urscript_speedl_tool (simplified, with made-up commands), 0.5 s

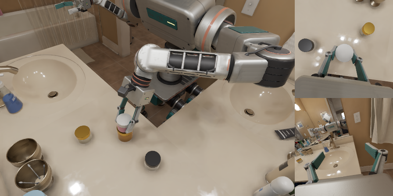R -495 401 1093, -65 7 -76, -76 8 65, 144. L -57 534 374, -30 92 -26, -68 -1 74, 53. Camera 627, 4 72 69, 100 -6 0

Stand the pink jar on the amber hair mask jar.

right: speedl(in_tool([0.000, 0.000, 0.000, 0.00, 0.00, 0.00]), a=5)
right: rq_move(0)
left: speedl(in_tool([-0.002, -0.001, 0.004, 0.00, 0.00, 0.00]), a=5)
left: rq_move(93)
